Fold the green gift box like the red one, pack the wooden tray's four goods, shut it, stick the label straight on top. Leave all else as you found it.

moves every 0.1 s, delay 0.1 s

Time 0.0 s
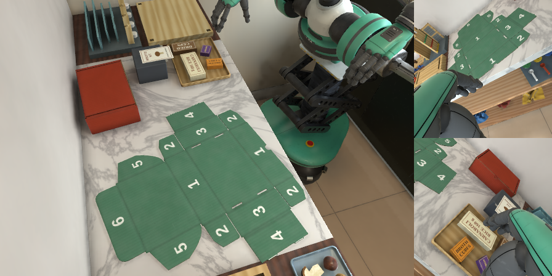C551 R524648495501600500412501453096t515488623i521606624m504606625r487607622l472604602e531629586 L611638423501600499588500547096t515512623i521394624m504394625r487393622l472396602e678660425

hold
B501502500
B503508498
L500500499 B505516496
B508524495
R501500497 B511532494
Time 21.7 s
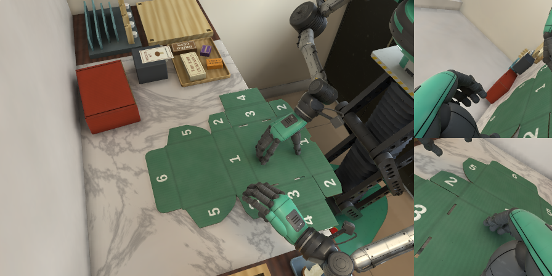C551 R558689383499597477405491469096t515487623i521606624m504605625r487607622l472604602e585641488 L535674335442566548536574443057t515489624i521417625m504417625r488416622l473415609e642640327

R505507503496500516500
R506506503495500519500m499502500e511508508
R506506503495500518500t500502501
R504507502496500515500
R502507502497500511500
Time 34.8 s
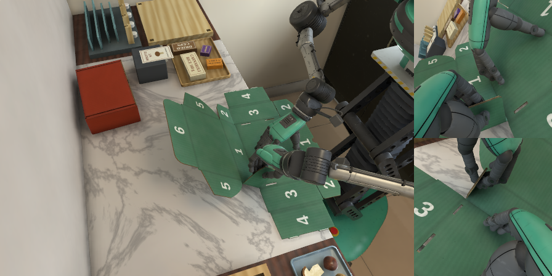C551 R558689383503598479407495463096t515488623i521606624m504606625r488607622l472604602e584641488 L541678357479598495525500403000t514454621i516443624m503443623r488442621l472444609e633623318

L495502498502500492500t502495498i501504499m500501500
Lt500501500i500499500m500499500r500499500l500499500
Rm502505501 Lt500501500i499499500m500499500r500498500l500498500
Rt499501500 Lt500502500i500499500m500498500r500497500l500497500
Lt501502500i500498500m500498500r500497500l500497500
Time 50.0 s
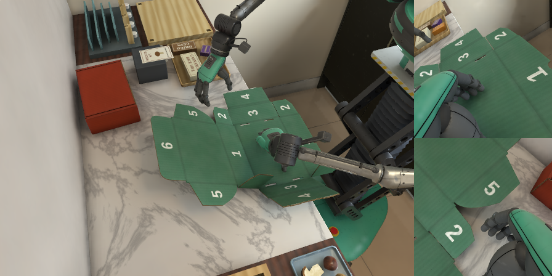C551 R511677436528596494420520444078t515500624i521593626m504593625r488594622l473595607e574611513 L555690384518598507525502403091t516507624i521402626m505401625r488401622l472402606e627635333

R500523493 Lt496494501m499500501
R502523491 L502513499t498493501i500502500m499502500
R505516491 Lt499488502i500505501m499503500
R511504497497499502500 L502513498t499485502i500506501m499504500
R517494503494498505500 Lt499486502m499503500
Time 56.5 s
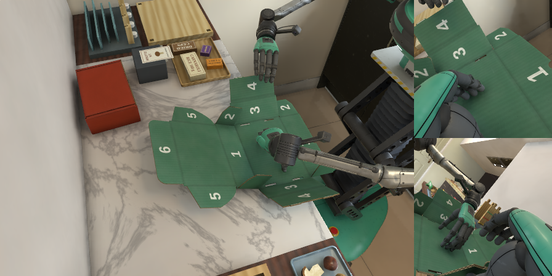C551 R551660437496576435496435424059t515509624i520583626m504583625r488583622l473586609e613627536 L555691384518598507525502403091t517508624i521402626m505402625r488401622l472402606e627635333

R507487459510492500500
R508492458509494500500t500504500
R508496461508496500500
R506497467507497500500
R503499480504498500500
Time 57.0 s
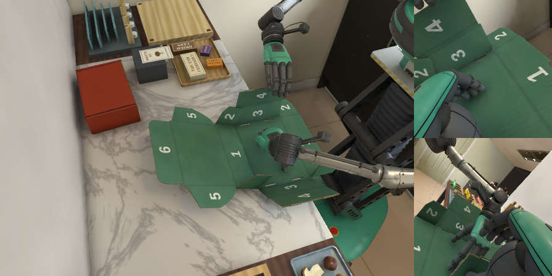C551 R557655417504587450506450414057t515510624i520583626m504583625r488583622l473586609e598627528 L555691384518598507525502403091t517508624i521402626m505402625r488401622l472402606e627635333

R499498494
R496490511500501500500
R494481523500502500500
R498480530498502502500e513472526
R504485530496502504500
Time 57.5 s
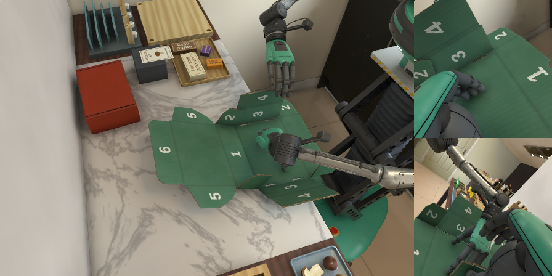C551 R556649420502588452506452413056t515512624i520583626m504583625r488583622l473586609e600621534 L555691384518598507525502403091t517508624i521402626m505402625r488401622l472402606e627635333

R509493524494502506500
R513501517493501507500t500499500
R514505514492500507500
R515505513492500508500t500498500
R517506514491500509500e543519504
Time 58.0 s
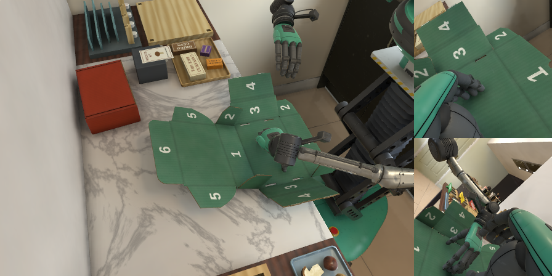C551 R562647432491580441511442419056t515512624i520583626m504583625r488583622l473586609e614611544 L555691384518598507525502403091t517508624i521402626m505402625r488401622l472402606e627635333

R522509520489500511500e566538495
R526512526487501513500e581542485
R525520525488501512500e571532479
R518532519491500509500e548524478
R508543511494500505500e523520481
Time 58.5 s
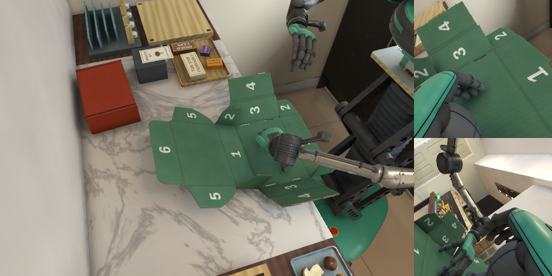C551 R574653444473562426523430433057t515511624i520583626m504583625r488583622l473586609e648628537 L555690384518598507525502403091t517508624i521402626m504402625r488401622l472402606e627635333

R500552504e503520484 Lt499495501
R496555500e493520486
R495555500e490521485 Lt498495501
R496550500e490519484
R496543500e491516486
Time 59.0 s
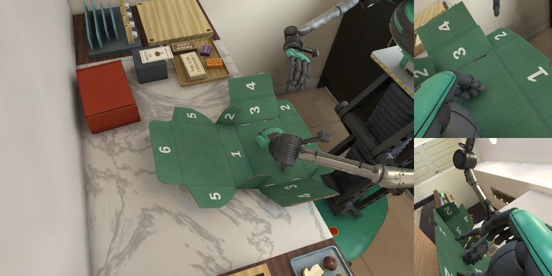C551 R574681446471558424525428436057t515511624i520583626m504583625r488583622l473586609e647640528 L555691384518598507525502403091t517508624i521402626m505402625r488401622l472402606e627635333

R497528500
R498513500
hold
hold
R498501498
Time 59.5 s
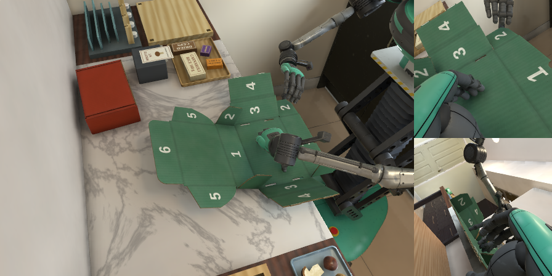C551 R573690446472558424525428435057t515511624i520583626m504583625r488583622l473586609e645642526 L555691384518598507525502403091t517508624i521402626m505402625r488401622l472402606e627635333

R495505489 L502513498
R492507479 L502514498
R492498479501499500500
R495485485502498500500t500501500r500499500l500498500
R497475491503498500500t500505500i500498500m500499500 L503514497
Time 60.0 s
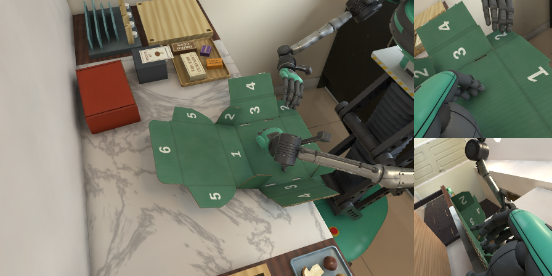C551 R571689438473559424526429435057t515511624i520583626m504583625r488583622l473585609e642645524 L555691384518598507525502403091t517508624i521402626m505402624r488401622l472402606e626635333

R498471494504498500500t500501500m500498500r500498500l500498500e495487516
R499473488507498500500t500505500m500499500r500495500l500496500e490485518
R500476480510497501500t500513498i500494499m500497499e483485517
R502482474512497501500t501521497i500491499m500495499e476485515 Lt498495501
R503488470514499502500t500513498i500495499m500497499
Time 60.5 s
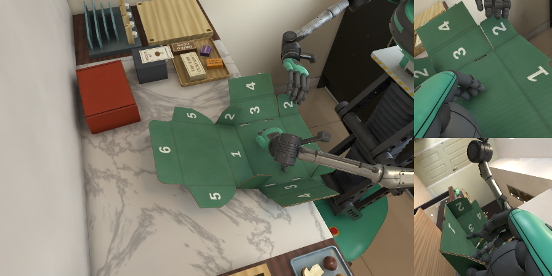C551 R572677431475570433530440426040t516522623i520576625m504579624r488578622l473580609e634637532 L555691384518598507525502403091t517508624i521402626m505402624r488401622l472402606e627635333

R503495468514501502500t499492501i501503500m500500501r500501500l500501500
R504501469512502502500t499487502i501504501m500500501r499500500l500500501
R504509471511502502500t499487502l500499500
R503515473510501501500t500497500i500499500m500498500r500498500l500498500
R502518479507501501500t501506500i500498500m500499500r500495500l500495500
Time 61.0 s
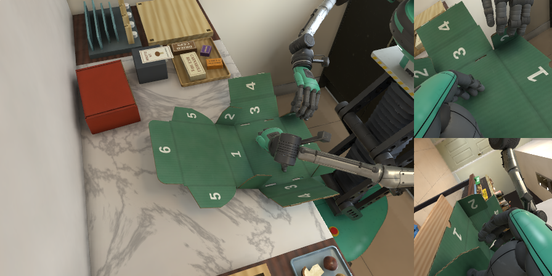C551 R575679416471582451531460414049t515513625i521578626m504578625r487578622l473579609e619636531 L555691384518598507525502403091t517508624i521402626m505402624r488401622l472402606e627635333

R501518485505502501500t501512499i500496500m500499500r500499500l500499500
R501516491504502501500t501513499i500496500l500501500
R500511496505502501500t500499500i500501500
R498500503510502501500t500493500i500502500l500501500
R496490509515503501500t500498501i500497500m500497500r500497500l500498500
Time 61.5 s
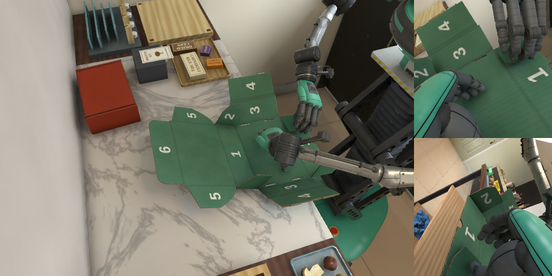C551 R576685413468587462528471409040t515521624i521576625m504577625r487577622l472579609e620641526 L555691384518598507525502403091t517508624i521402626m505402624r488401622l472402606e627635333

R495486512515504502500t500503500i500495500m500492500r500495500l500492500
R495489513513504502500i500495500m500490500r500495500l500490500
R495493514509502503500t500504500i500495500m500495500r500495500l500496500
R495496515506500504500t501503500i500495500m500496500r500495500l500497500
R496499516505500505500t500503500r500495500
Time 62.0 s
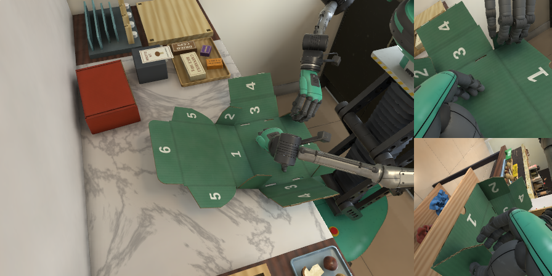C551 R574680421461590482525492404028t515525624i521568626m504567625r487569622l472570609e618639528 L555691384518598507525502403091t517508624i521402626m505402624r488401622l472402606e627635333

R496500516504500505500t501502500m500499500
R496500516504500505500t501512497i499493498m500496499
R495500515504500505500t500501500i500499500m500499500
R497501509502500503500t500507498i500496499m500498499
Rt499496502i500503501m500502501
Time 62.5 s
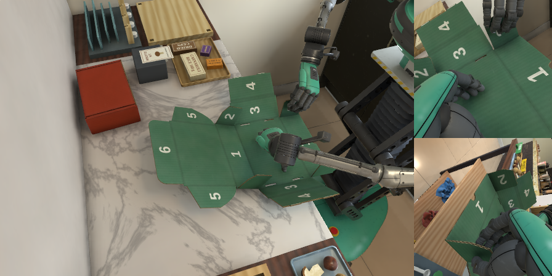C551 R572680429453587488525500403017t515531623i521563625m504564625r487566622l472569609e620632534 L555691384518598507525502403091t517508624i521402626m505402624r488401622l472402606e627635333

R498500499
Rt500498501i500500501m500498500r500497500l500497500
Rt500505500i500495500m500495500r500495500l500494500
Rm500495500r500495500
Rt500505500i500494500m500495500r500494500l500494500
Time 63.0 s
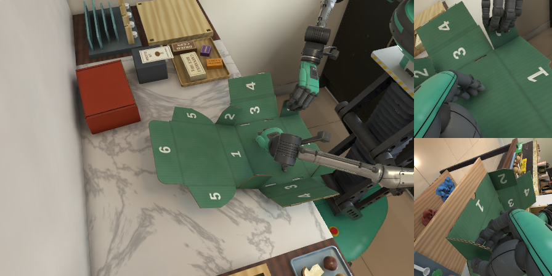C551 R572680429453587488525500403012t515533624i521560625m504561625r487561622l472564609e619632534 L555691384518598507525502403091t517508624i521402626m505402624r488401622l472402606e627635333

Rt500504500i500495500m500495500r500494500l500494500
Rt500504500i500495500m500495500r500494500l500494500
Rt500504500i500494500m500495500r500494500l500494500
Rt500505500i500494500m500495500r500495500l501495500
Rt500502500i500497500m500498500l501496500
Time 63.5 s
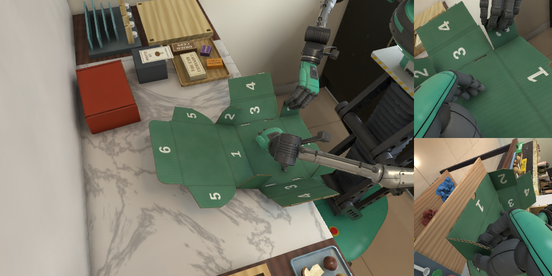C551 R572679429453587488525500403001t515538625i521554626m504554626r487552622l472555610e619632534 L555691384518598507525502403091t517508624i521402626m505402624r488401622l472402606e627635333

Rt501513495i499493496m500498498r500496500l500496500
Rt503526488i499487493m500495496
Rt505534481i499482490m500492495r501494497
Rt505532483r502493497
Rt504532483i499481491r502492496l500499500
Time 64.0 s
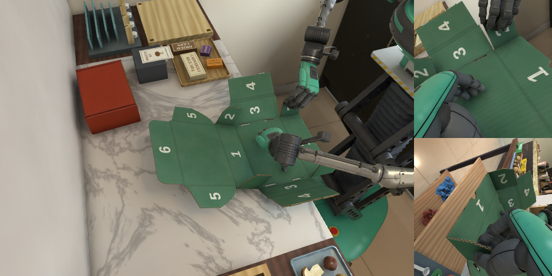C551 R572680429453587488526500403000t515540624i519552625m504552624r487551622l472551610e619632534 L555691384518598507525502403091t517508624i521402626m505402624r488401622l472402606e627635333

Rr502493497 L503513497
L503507497
R498500499 L502502497
R491500499500499500500 L496501498501499499500
R484501500 L489501498501498499500t499493501i500502500m500502500
R480501500500499500500 L484501499501498499500t499491501i500503500m500503500
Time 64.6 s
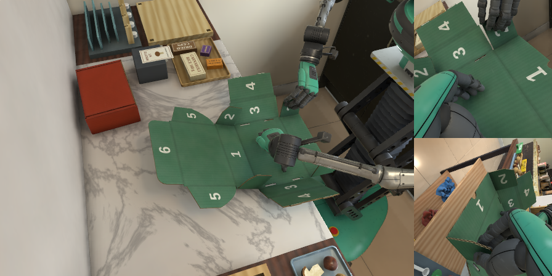C551 R570679429453587487527500404000t515540624i520552625m504552624r487551622l472550610e617632534 L554690383519598507526502403090t516506624i521402626m504401625r488401622l472402606e625634334

R479501500500498500500 L483501500501498500500
R478501500500498500500 L483501500501498500500t498501500i500497500m500499501
R479501500 L483502499501498500500m500498500
R481501500500499499500 L484502499501498500500
R484501500500498499500 L487503499t497500500
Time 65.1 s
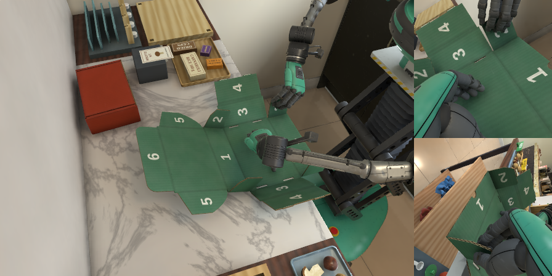C551 R560679429454587486530500405000t515540624i520552625m504552624r487551623l472550610e611633531 L545690383519598508530502405090t517506624i521401626m504402625r488401622l472402606e619632340

R490501500500499500500 L492508499
R495500500 L497513499
R494497496501501497500 L500514498500499500500t495496500
R488494492502501493500m501493497r501493496
R485493491503501490500 Lt494493500m498497501
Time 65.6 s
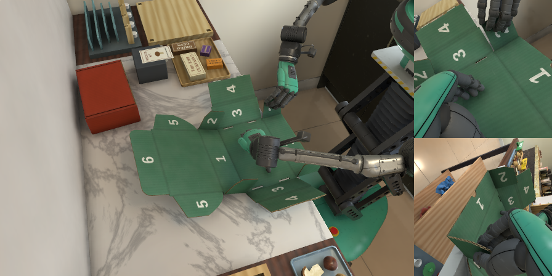C551 R556679428457589486531500405000t515540624i520552625m504552624r487551623l472550610e607635527 L542690383518598508531502405093t518510624i521401626m506403624r488401622l472402606e617631342

R484494492504501489500 Lt494492501
R483494492504501486500i499483492r502491495 Lt493492501m498497502
R482494493504501484500 L502514498t492491501m498497502
R481495493504501484500 L502514498501501499500
R481497493505501484500 Lt492490502
